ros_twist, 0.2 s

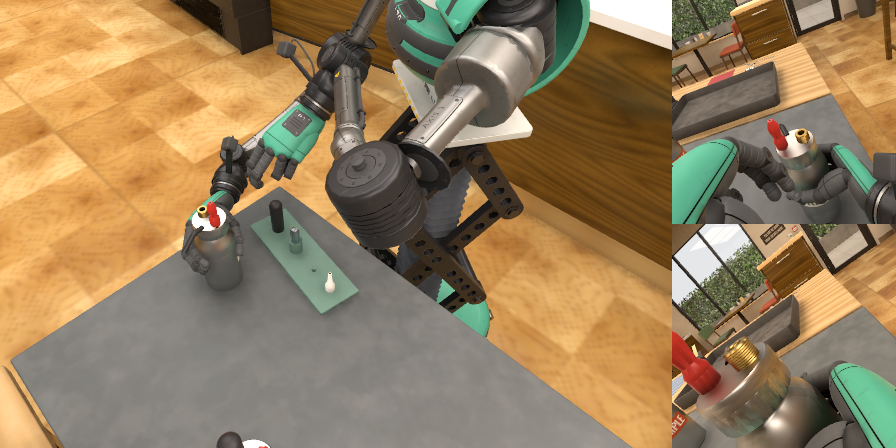R 459 201 92, -29 92 -26, 95 30 1, 48, tips 15 13 123, 21 75 124, 4 78 124, -12 82 121, -27 87 108. L 354 114 206, 31 -11 -94, -69 -71 -14, 48, tips 15 -15 124, 23 -78 125, 7 -78 125, -10 -40 66, -21 -39 60. Base. Camera 355 781 794, -12 -66 -74, -98 18 1

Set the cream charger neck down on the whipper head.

right_twist: {linear: {x: 0.000, y: 0.000, z: 0.000}, angular: {x: 0.00, y: 0.00, z: 0.00}}
right_gripper: {position: 0.034}
right_thumb: {thumb_x: 0.000, thumb_y: 0.000, thumb_z: 0.000}
right_index: {index_x: 0.000, index_y: 0.000, index_z: 0.000}
right_middle: {middle_x: 0.000, middle_y: 0.000, middle_z: 0.000}
right_ring: {ring_x: 0.000, ring_y: 0.000, ring_z: 0.000}
right_little: {little_x: 0.000, little_y: 0.000, little_z: 0.000}
left_twist: {linear: {x: -0.100, y: 0.068, z: -0.183}, angular: {x: 0.16, y: 0.64, z: 0.30}}
left_gripper: {position: 0.048}
left_thumb: {thumb_x: 0.000, thumb_y: 0.000, thumb_z: 0.000}
left_index: {index_x: 0.000, index_y: 0.000, index_z: 0.000}
left_middle: {middle_x: 0.000, middle_y: 0.000, middle_z: 0.000}
left_ring: {ring_x: 0.000, ring_y: 0.000, ring_z: 0.000}
left_little: {little_x: 0.000, little_y: 0.000, little_z: 0.000}
cmd_vel: {linear: {x: 0.000, y: 0.000}, angular: {z: 0.00}}
